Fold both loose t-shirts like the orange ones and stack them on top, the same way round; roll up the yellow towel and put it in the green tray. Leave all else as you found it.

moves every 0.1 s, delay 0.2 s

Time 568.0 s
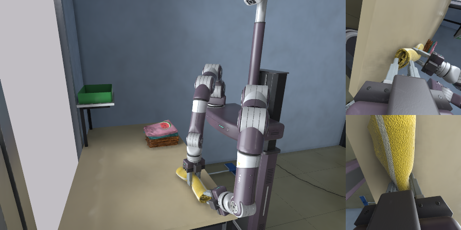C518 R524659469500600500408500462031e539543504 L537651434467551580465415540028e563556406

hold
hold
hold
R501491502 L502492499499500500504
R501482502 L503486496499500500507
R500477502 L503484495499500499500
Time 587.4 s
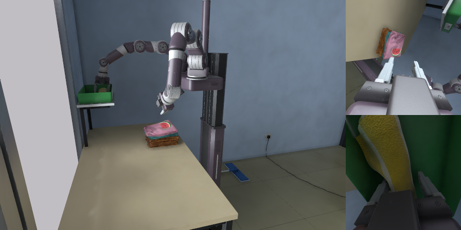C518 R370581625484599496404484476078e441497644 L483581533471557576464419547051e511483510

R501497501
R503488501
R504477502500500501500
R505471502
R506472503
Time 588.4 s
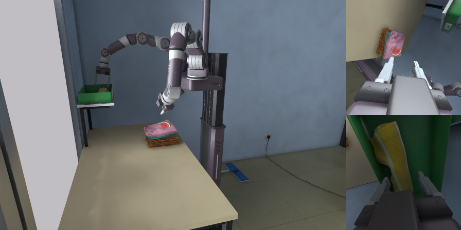C518 R372563626481598496405480476078e446484645 L483581533471557576464419547051e511483510

R513482517
R513482517500500501500
R512483516
R507489510
hold
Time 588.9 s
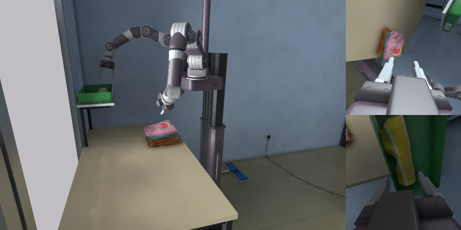C518 R379554634479598495405479476078e453472650 L483581533471557576464419547051e511483510

hold
hold
R498501499497507500500
R495503496495514500503
R493504495495516500500
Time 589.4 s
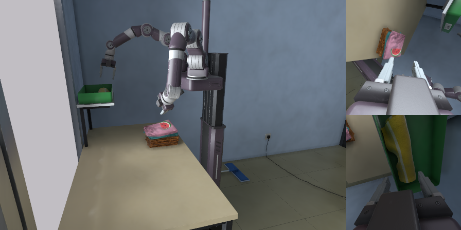C518 R379552635480598495405479477078e454470651 L483581533471558576464419547051e510483510

R492504495495516500500
R492504495495516501500
R493504495495517501503
R494504495495517500500
R493504495495516500500
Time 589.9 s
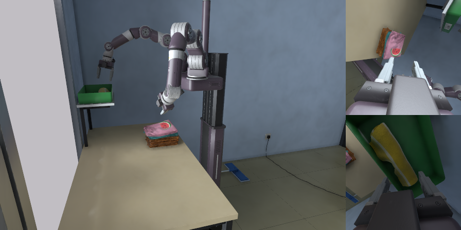C518 R375555632478597492403478509084e451473650 L483581533471558576464419547051e511483510

R493504496495516501500
R493504496494516501500
R493504495494517500500
R492504495495517500504
R492504495495516501500
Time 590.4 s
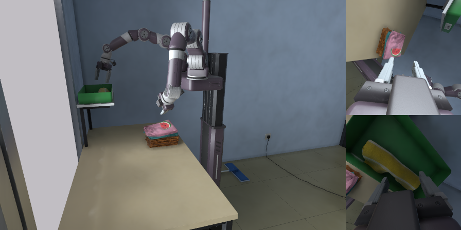C518 R370557629475596490411481541084e449477649 L483581533471558576464419547051e511483510

R493504496495516501500
R493503496495516500500
R493504496495516500500
R492504496495516501500
R493504496494516501504
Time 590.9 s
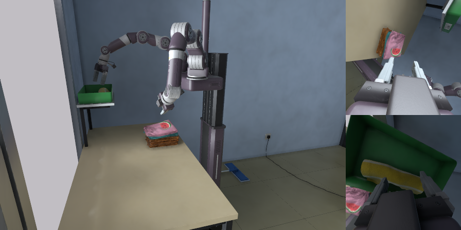C518 R366560626472595490428486568088e446482647 L483581533471558576464419547051e511483510

R493504495494516500500
R493504495495517500500
R493504495495517501500
R493504496495516501500
R493504496495516500500
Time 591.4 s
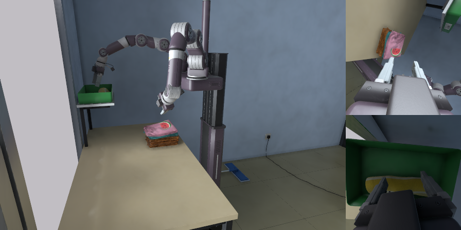C518 R361563622468594490456494589092e444488645 L483581533471558576464419547051e511483510

R493505496495515500500
R495513498497510500500
R497522500
R499525501500500499500
R500526501
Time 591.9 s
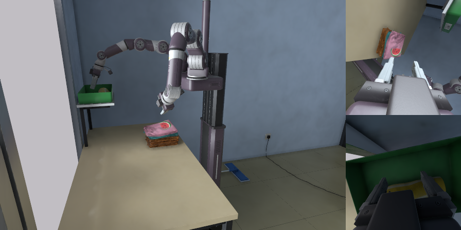C518 R357569620466594492476500597092e441496643 L483581533471558576464419547051e511483510

R499526501500499499500
R499524501
R500515502500500500500
hold
hold
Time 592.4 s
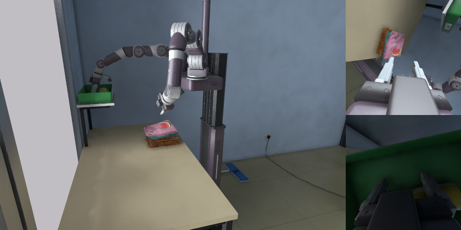C518 R356582620468595492475500597092e439506642 L483581533471558576464419547051e511483510

R502498501500500500500
hold
hold
hold
hold
R502499502
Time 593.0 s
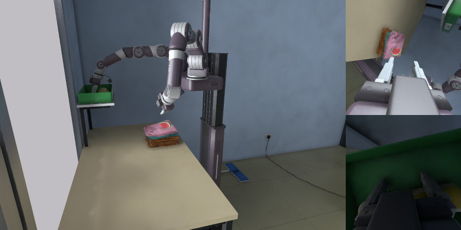C518 R356582620468595492475500597092e439507642 L483581533471557576464419547051e511483510

hold
hold
hold
R506499503500500499500
R510499504501500498500
R512498505501500497500
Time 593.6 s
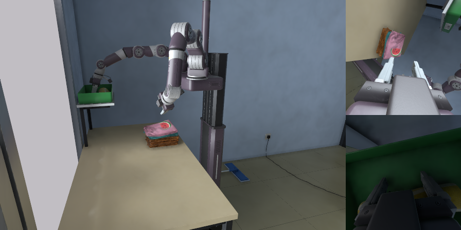C518 R357582620469595492475500597092e439506642 L483581533471557576464419547051e511483510

R513499505501500497500
R512499505500500497500
R512499504500500497500
R512499504501500497500
R512499504501500497500
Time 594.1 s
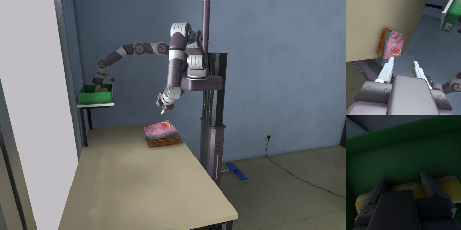C518 R362582622473596493475500597092e440501643 L483581533471557576464419547051e511483510

R512499505501500497500
R511499504
R508499503500500498500
hold
hold
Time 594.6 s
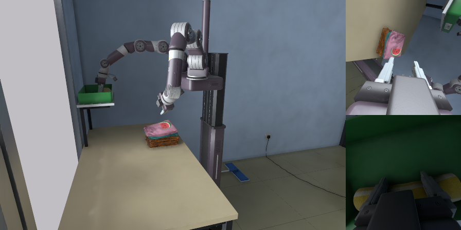C518 R368582623477597494475500597092e442496643 L483581533471557576464419547051e511483510

hold
R496499500500500501500
R493497499500500502500
R493496499499500503500
R495494500
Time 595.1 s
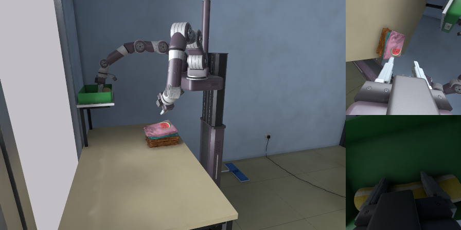C518 R366582623477597494475500597092e441498643 L483581533471558576464419547051e511483510

R498488501499500502500
R500481501499500502500
R502474502500500502500
R502469502500500502500
R503468501
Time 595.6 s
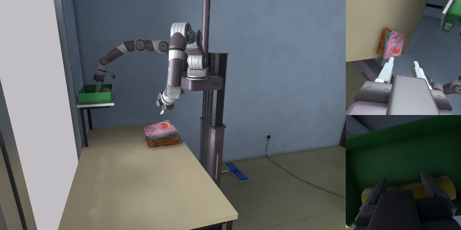C518 R365576623474596493475500597092e442495643 L483581533471557576464419547051e511483510

R504471502
R507476504
R512480506500500498500
R520481508500500497500
R527482510501500497500
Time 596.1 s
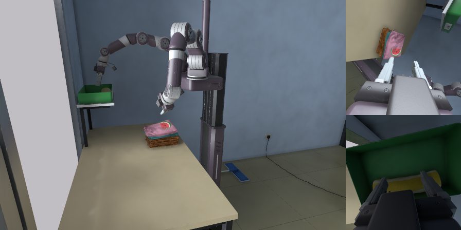C518 R368560624473596493475500597092e447482645 L483581533471557576464419547051e511483510

R532484512501500497500
R535487513501500496500
R535490513501500496500
R533494513501500496500
R531497513501500496500
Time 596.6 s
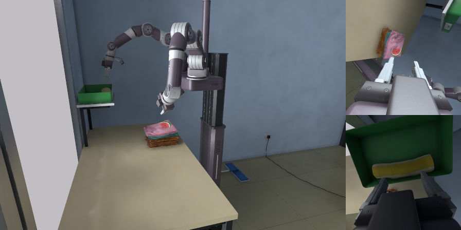C518 R382553628477597494475500597092e456469647 L484581533471557576464419547051e511483510

R530499512501501496500
R529500511501501496500
R530500511501500496500
R530500511501500496500
R530500512501500497500
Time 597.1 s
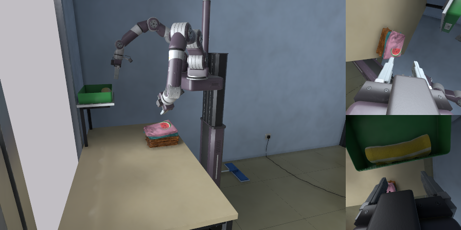C518 R400552634483599496475500597092e467459651 L483581533471557576464419547051e510483510

R531501512501500496500
R530501511501500496500
R530501511501500496500
R531501512
R531501512501500497500
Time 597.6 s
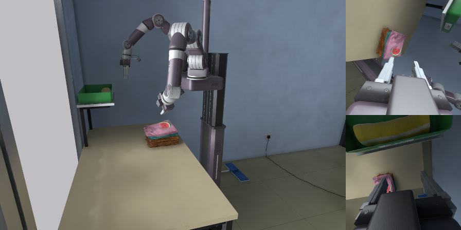C518 R414552639488599497475500597092e474454653 L483581533471557576464419547051e510483510

R529501511501500496500
R518501508
R507500504
hold
hold
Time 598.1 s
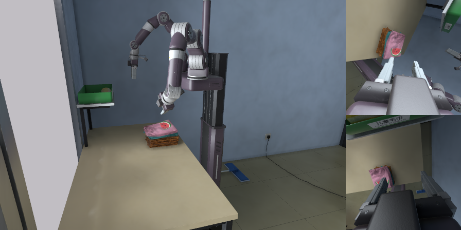C518 R427553643493600498475500597092e482450656 L484581533471557576464419547051e510483510

hold
hold
hold
hold
hold
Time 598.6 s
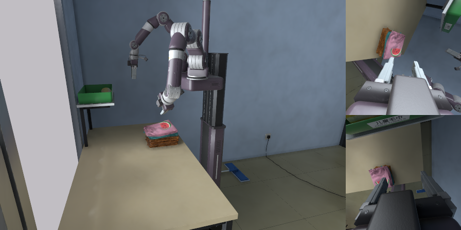C518 R427553643493600499475500597092e482450656 L483581533471558576464419547051e510483510

hold
hold
hold
hold
hold
hold
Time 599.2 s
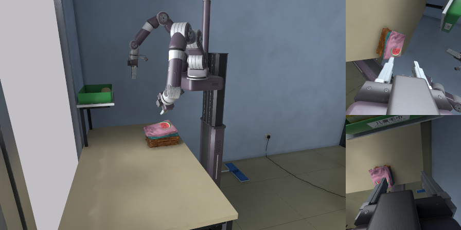C518 R427553643493600499475500597092e482450656 L483581533471558576464419547051e510483510

hold
R501500501
hold
hold
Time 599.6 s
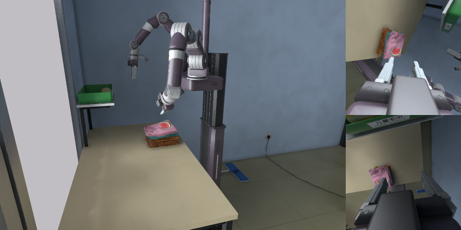C518 R427553643493600499475500597092e482450656 L483581533471558576464419547051e510483510

hold
hold
hold
hold
hold
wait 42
done
